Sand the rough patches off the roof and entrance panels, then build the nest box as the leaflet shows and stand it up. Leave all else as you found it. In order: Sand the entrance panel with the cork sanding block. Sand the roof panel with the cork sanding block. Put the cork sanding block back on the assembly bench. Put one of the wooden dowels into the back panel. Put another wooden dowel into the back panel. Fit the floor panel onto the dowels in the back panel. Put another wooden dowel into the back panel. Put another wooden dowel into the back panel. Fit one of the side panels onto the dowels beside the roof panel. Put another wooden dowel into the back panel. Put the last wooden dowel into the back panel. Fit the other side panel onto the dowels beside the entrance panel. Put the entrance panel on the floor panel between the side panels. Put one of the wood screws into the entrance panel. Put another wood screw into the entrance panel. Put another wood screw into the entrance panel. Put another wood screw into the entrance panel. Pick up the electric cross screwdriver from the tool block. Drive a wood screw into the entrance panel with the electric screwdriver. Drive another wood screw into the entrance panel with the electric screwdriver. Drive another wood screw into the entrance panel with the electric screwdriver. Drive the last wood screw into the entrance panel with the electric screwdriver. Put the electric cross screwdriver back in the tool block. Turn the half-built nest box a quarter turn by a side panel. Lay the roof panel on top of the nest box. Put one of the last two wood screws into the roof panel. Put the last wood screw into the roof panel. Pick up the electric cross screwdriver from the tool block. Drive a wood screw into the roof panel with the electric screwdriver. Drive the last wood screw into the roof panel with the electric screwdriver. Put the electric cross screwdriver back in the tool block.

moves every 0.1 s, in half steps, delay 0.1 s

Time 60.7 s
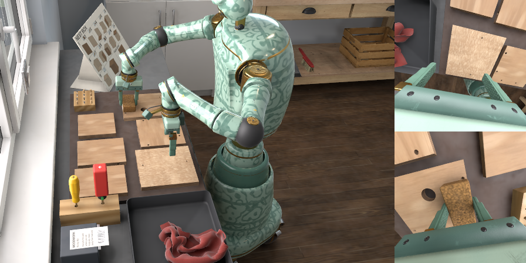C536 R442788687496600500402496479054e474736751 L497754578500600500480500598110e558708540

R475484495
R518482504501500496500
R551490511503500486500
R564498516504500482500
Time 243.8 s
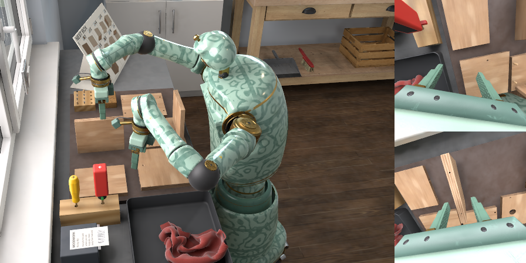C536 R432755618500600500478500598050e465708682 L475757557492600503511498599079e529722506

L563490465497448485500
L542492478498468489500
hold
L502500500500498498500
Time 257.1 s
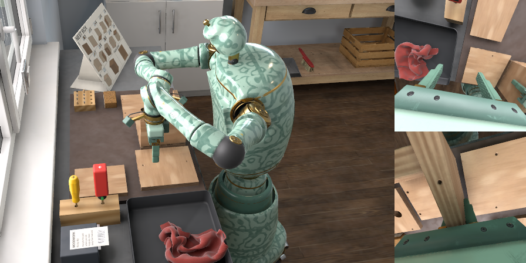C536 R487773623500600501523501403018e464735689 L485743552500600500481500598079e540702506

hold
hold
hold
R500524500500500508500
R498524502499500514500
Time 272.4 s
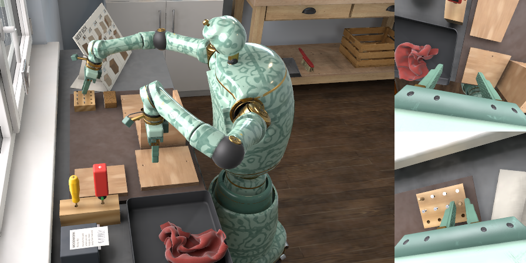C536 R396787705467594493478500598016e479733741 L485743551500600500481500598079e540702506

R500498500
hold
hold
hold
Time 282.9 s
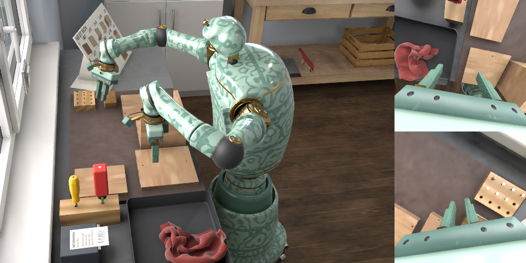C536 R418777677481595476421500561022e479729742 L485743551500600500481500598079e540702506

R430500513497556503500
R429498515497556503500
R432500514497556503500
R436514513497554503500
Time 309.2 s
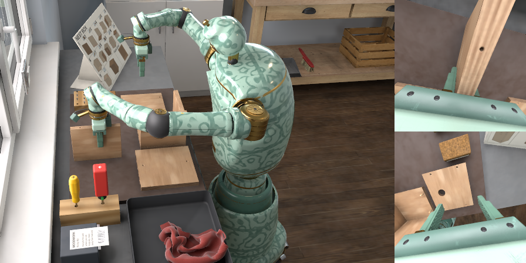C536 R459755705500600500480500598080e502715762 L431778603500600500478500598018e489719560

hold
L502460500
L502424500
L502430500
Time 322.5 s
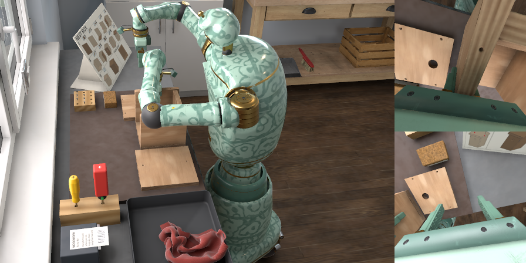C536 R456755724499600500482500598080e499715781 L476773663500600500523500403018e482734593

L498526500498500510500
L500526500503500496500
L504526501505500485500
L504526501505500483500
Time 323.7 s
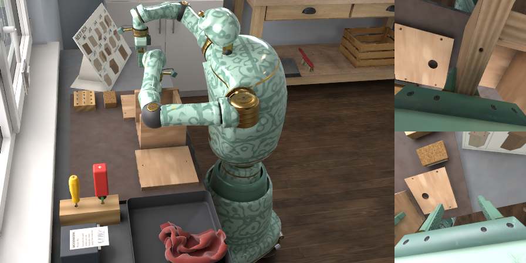C536 R456755724499600500482500598080e499715781 L476773663500600500523500403018e482734593

L500524500500500500500
L498526500499500506500
L498526498498500512500
L496526497497500514500
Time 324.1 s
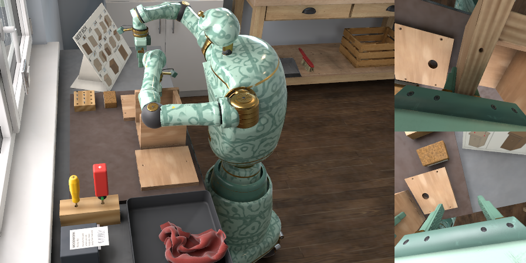C536 R456755724499600500482500598080e499715781 L476773663500600500523500403018e482734593

L496526497498500510500
L500526500501500496500e506534499
L504526501505500485500e507538497
L504524501505500483500
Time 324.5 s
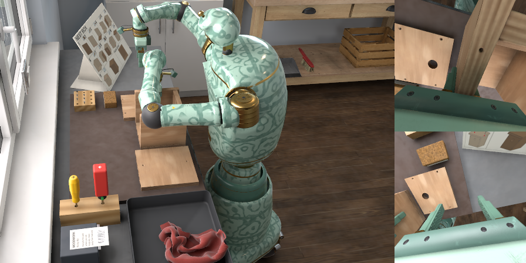C536 R457755724499600500482500598080e499715781 L476773663501600500523500403018e482735593

hold
L502524498504500493500
L502524498502500498500
L502524500500500500500
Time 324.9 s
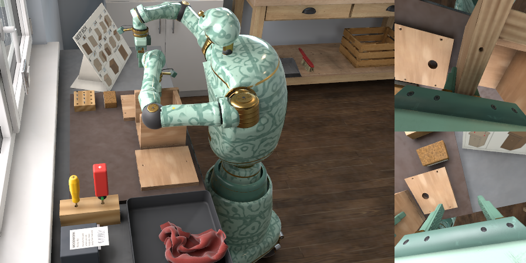C536 R456755724499600500482500598080e499715781 L476773663501600500523500403018e482735593

hold
hold
hold
hold
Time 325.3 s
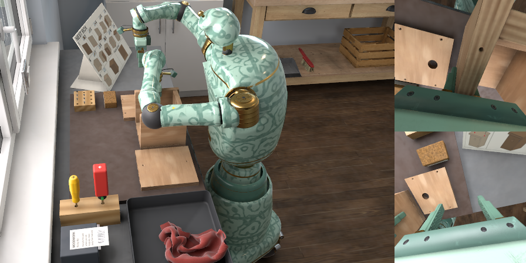C536 R456755724499600500482500598080e499715781 L476773663500600500523500403018e482735593

L498526498499500506500
L498526498498500512500
L496526497497500514500
L498526500498500510500
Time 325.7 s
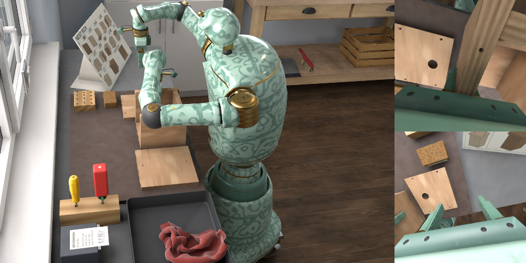C536 R456755724499600500482500598080e499715781 L476773663500600500523500403018e482734593

L500526500500500498500
L504526501505500485500
L504526499505500483500
hold
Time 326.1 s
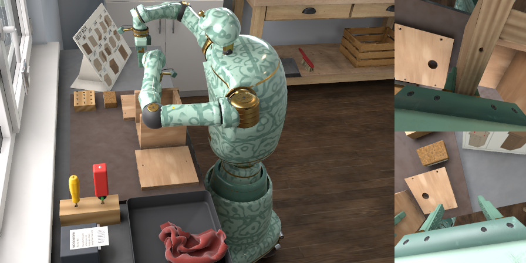C536 R457755724499600500482500598080e499715781 L476773663501600500523500403018e482735593

L504526501504500493500
L502526500500500498500
L502526500500500500500
hold
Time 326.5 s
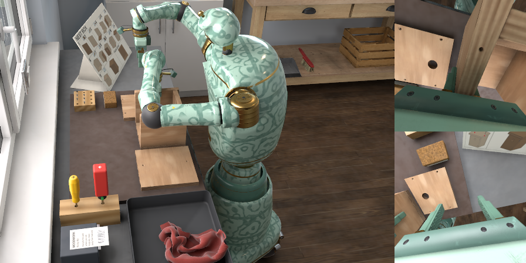C536 R456755724499600500482500598080e499715781 L476773663501600500523500403018e482734593

hold
hold
L498526498499500506500
L498526498497500514500
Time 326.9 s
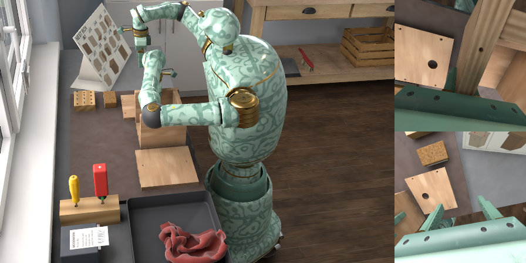C536 R456755724499600500482500598080e499715781 L476773663500600500523500403018e482734593

hold
L498526500498500510500
L500526500500500498500
L504526501505500485500e507538497
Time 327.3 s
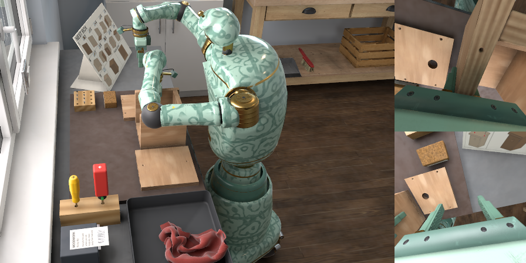C536 R456755724499600500482500598080e499715781 L476773663500600500523500403018e482734593

L504526501505500483500
hold
L504524499504500491500
L502524500502500498500
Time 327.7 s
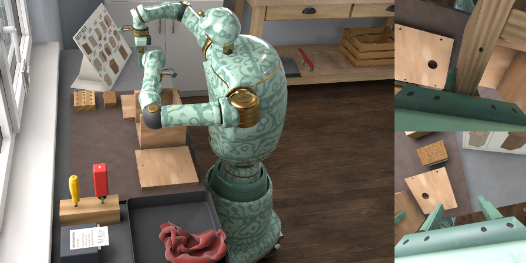C536 R457755724499600500482500598080e499715781 L476773663501600500523500403018e482735593

hold
hold
hold
hold
L498526498499500506500
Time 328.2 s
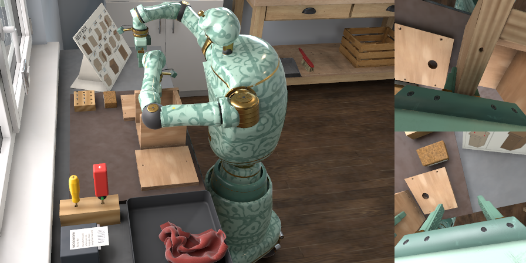C536 R456755724499600500482500598080e499715781 L476773663500600500523500403018e482735593

L498526498498500512500
L496526497497500514500
L496526499498500510500
L500526500500500498500
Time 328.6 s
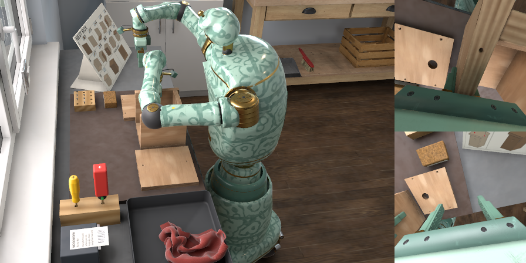C536 R456755724499600500482500598080e499715781 L476774663500600500523500403018e482735593

L504526501505500485500
L504526499505500483500
hold
L502526498504500493500
L500526500502500498500
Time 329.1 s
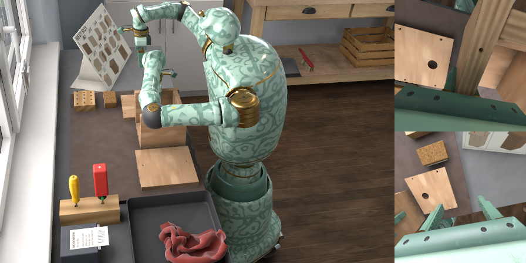C536 R457755724499600500482500598080e499715781 L476774663501600500523500403018e482735593

L500526500500500500500
hold
hold
hold
L502512500502500500526
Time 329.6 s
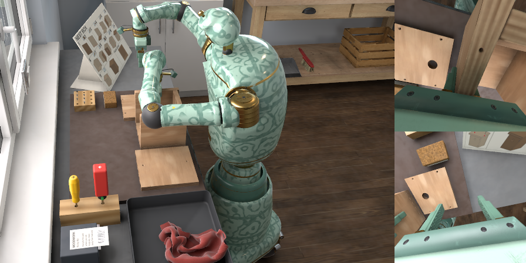C536 R456755724499600500482500598080e499715781 L476774663500600500523500403018e482734593

L502496500
L502488500502502500500
L504476501
L504444501e497460504
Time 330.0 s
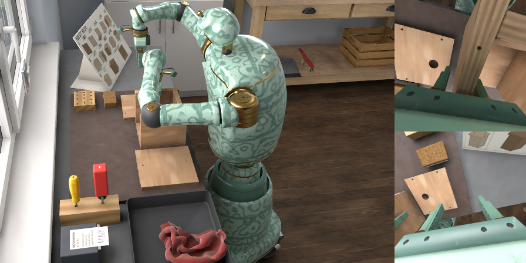C536 R456755724500600500482500598080e499715781 L476772664500600501522501402044e482733593

L502410500e497430504
L500394500e500412502
L502400500e505412505
L502436500500500500500e505446503
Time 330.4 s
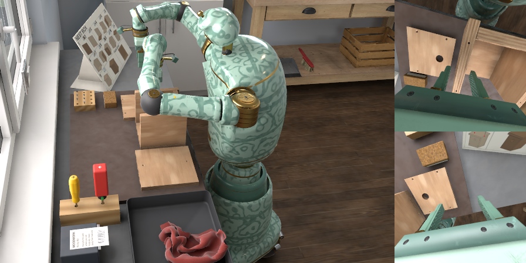C536 R456755724500600500482500598080e499715781 L477751664500600501522501403044e482716594

hold
L500500498
hold
hold
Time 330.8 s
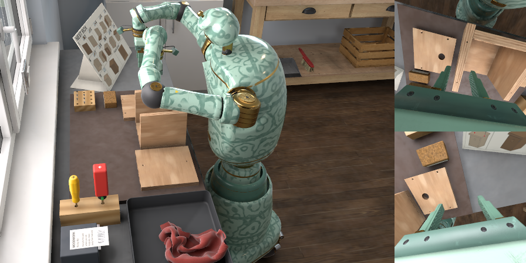C536 R456755724500600500482500598080e499715781 L477748664500600501522501403044e482713594

hold
hold
L500502500
hold
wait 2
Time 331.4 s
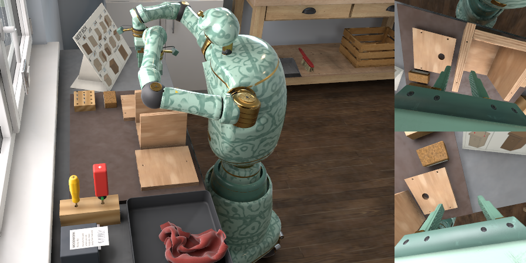C536 R456755724500600500482500598080e499715781 L477748664500600501522501403044e482713594

L502476500
L502456498
L502462498
hold
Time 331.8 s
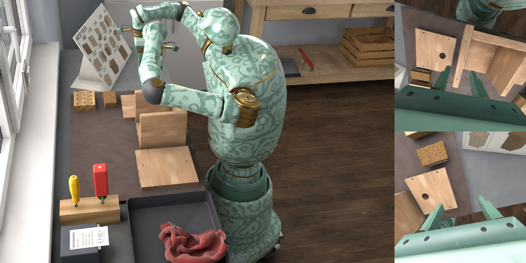C536 R456755724499600500482500598080e499715781 L477742663500600501522501403044e483708594

hold
hold
B499500500
B490500500
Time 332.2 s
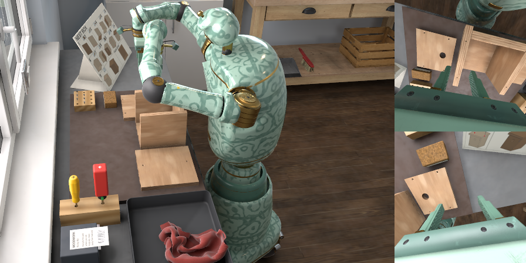C536 R456755724500600500482500598080e499715781 L477742663500600501522501403044e483708594

B476499500
B463499500
B460499500
B468499500
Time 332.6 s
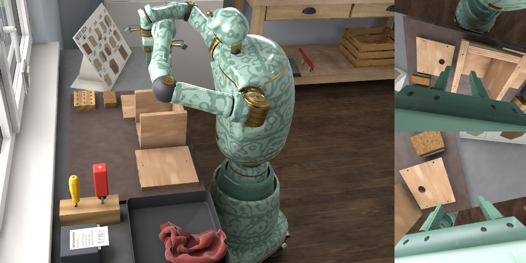C536 R470755727499600500482500598080e512715784 L490742666500600501522501403044e496708596

L496502499 B483499500
hold
hold
hold
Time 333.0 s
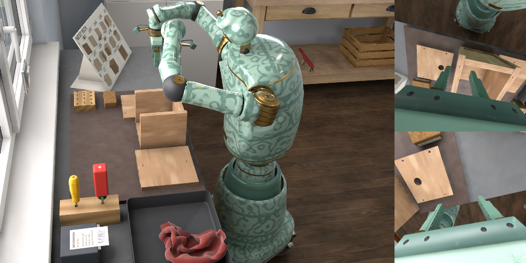C536 R473756728500600500482500598080e516715785 L493742667500600501522501403044e500708598

hold
hold
hold
hold
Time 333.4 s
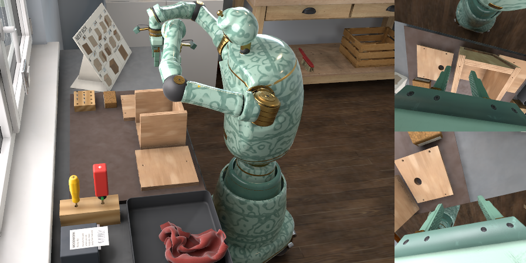C536 R473755728500600500482500598080e517715785 L494742667500600501522501403044e500708598

hold
R503492484500482500520 L503474482500486500500
R507490467500464500500 L505454462500468500500
R509508453502452500500 L507466442500454500500
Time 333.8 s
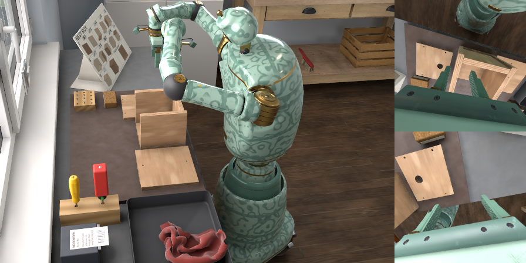C536 R473754725500600500470500595100e514714783 L494738664500600501533501405044e502703594

R508530449502446500500 L509494434500446500500
R506540448500444500500 L508510430500444500500
R508542449500444502500 L508514430500444498500
R510542449500444502500 L510512431498442498500
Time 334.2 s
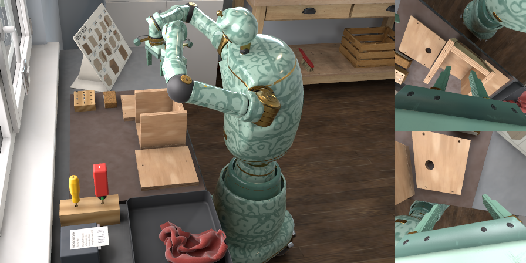C536 R475762714500600500435500576100e507716778 L495738649499600502567502426044e506698578

R508542449500444502500 L510512431498442500500
R508542451500444500500 L510512429500442500500e530496431
R508540449500444500500 L508512428500442500500
R508542449500444500500 L508514428498442498500
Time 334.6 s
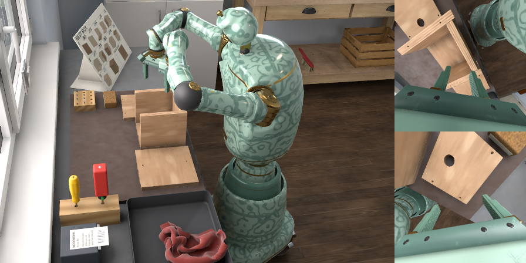C536 R476771703500600500410500543100e499721772 L497741635499600501592502460044e512696564

R508542449500444502500 L510512431498444498500
R508542451500444502500 L509512433500444500500
R508542451500444502500 L510512431500442500500
R508548451500448502500 L510512429498442500500
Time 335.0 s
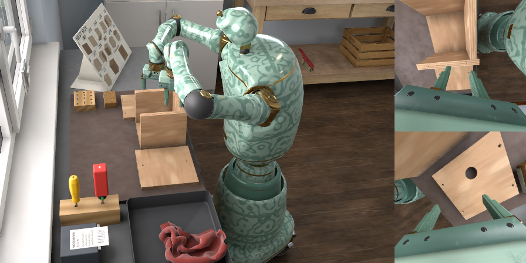C536 R478780692500600500400500502100e492728763 L498744620499600501600501502044e522695551

R507552456500454502500 L510512431498444498500
R505534474500472500500 L507512432500444498500
L508512430500442500500
L510512431498442500500
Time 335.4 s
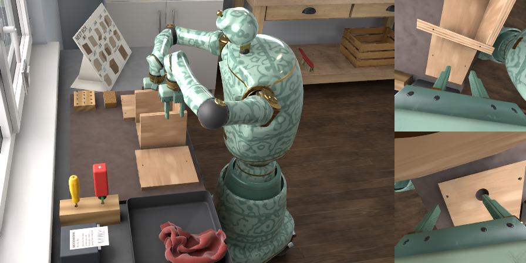C536 R479787686500600500402500480100e489734758 L499747605499600501591500543044e533695540

L510512431498442500500
R500500500 L508512430500444500500
L510512431500444500500
L510512431500442500500
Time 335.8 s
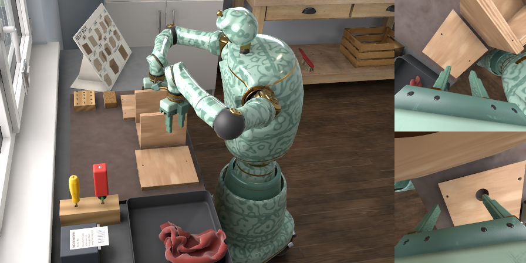C536 R479787686500600500402500481100e489734758 L501749590499600501565500576044e545698532

L510512431498442500500
L507512432498444500500
L508512430500442500500
L510512431500442500500
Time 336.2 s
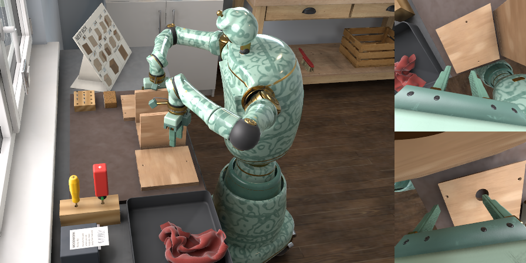C536 R479787686500600500402500481100e489734758 L502752576499600500528500596044e556702526

L510512431500442500500
L507510432498444500500
L507510436498446498500
L506508458500466498500
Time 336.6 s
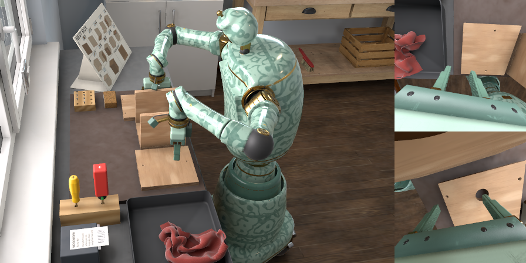C536 R479787686500600500402500481100e489734758 L504755561500600500487500599044e565707523

L503502484500488500500
hold
hold
hold
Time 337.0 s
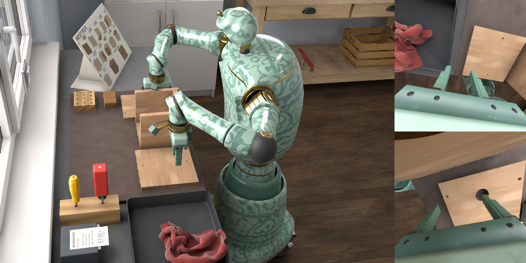C536 R479787686500600500402500481100e489734758 L504755559500600500482500598044e566708522

L502500500
R502508500500498500500
R502522498500496500500
R501528496500496502500
R501526496
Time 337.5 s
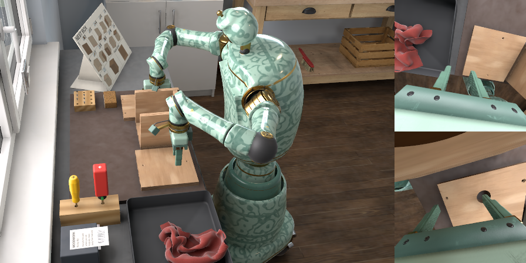C536 R479791686500600500402500479100e489737758 L504755559500600500482500598044e566708522

R500516500
R502508500500500500500
hold
hold
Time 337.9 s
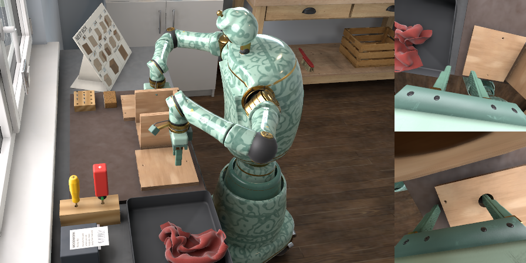C536 R479794686500600500402500479100e489738758 L504755559500600500482500598044e566708522

R500498502
R499498506
R497498514
R495498527
R492498541
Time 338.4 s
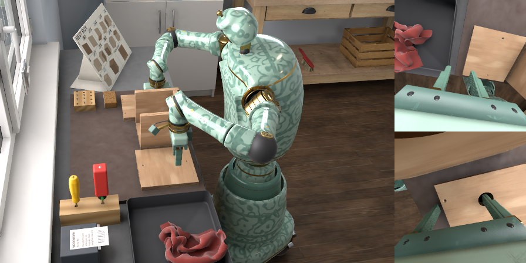C536 R479793687500600500402500478100e491738760 L504755559500600500482500598044e566708522

R488500551
R488500553
R492484539
R499456514
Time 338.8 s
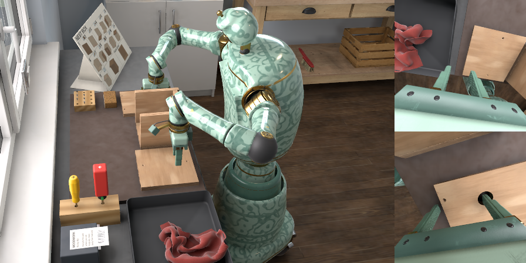C536 R476793697500600500402500478100e497737768 L504755559500600500482500598044e566708522

R503450496
R503472495
hold
hold
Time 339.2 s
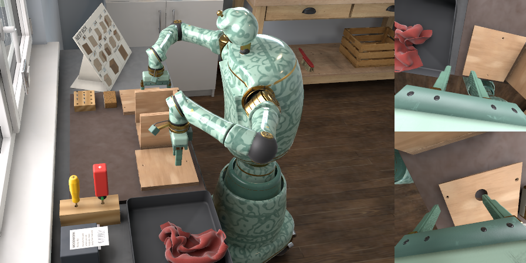C536 R476786697500600500402500479100e496733767 L504755559500600500482500598044e566708522

hold
R497480495500480500460
R492464490500462500460
R488470487500450500460
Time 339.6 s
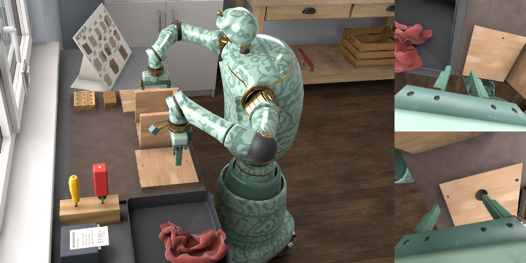C536 R476783697500600500405500470082e495732766 L504755559500600500482500598044e566708522

R488488487500446500485
R488498487500442500500
R486500487500442502500
R486502487502444502500
